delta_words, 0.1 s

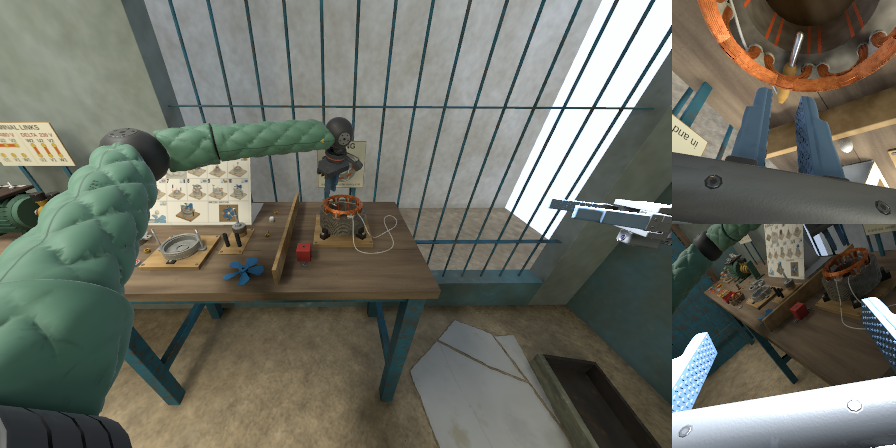R 420 190 354, -87 7 49, 49 29 82, 110. L -18 334 762, -14 97 21, -69 6 -72, 19. Camera 493, 0 54 84, 100 -1 0

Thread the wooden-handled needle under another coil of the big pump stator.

R right 0 tipaway 0 L right 14 down 4 near 17 tipaway 1 tipright 3
